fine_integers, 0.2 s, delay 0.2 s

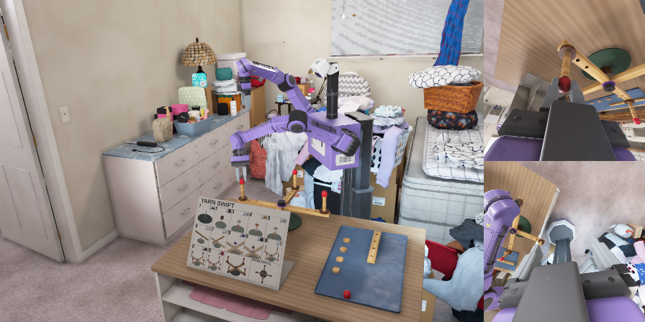R 497 -133 1338, 0 0 -100, 0 -100 0, 94. L 595 129 1007, 5 43 -90, -99 12 0, 24. Base. Camera 904 1907 1770, -16 -92 -34, -98 20 -6
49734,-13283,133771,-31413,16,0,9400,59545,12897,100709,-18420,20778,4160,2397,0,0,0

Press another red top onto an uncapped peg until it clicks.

49733,-13270,133771,-31414,16,-3,9400,59512,12859,99434,-18421,20779,4158,1156,-1,0,3
